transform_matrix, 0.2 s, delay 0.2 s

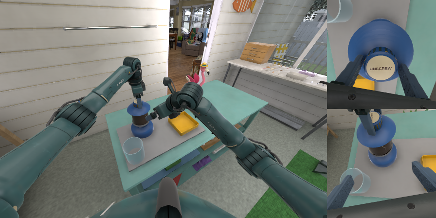R 484 36 284, 49 48 -73, 70 -71 0, 110. L 611 158 240, 0 1 -100, 93 37 1, 67. Base. Camera 115 3 604, 77 2 -63, 3 -100 0
right matrix: 0.515 0.705 0.488 0.484 0.516 -0.710 0.480 0.036 0.685 0.005 -0.729 0.284; gripper: 0.110
left matrix: -0.370 0.929 0.004 0.611 0.929 0.370 0.007 0.158 0.005 0.006 -1.000 0.240; gripper: 0.067
base: 0.000 0.000 0.000

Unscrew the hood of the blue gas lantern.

right matrix: 0.515 0.705 0.488 0.484 0.516 -0.710 0.480 0.035 0.685 0.005 -0.729 0.284
left matrix: 0.403 0.915 0.000 0.609 0.915 -0.403 0.004 0.158 0.004 -0.002 -1.000 0.241
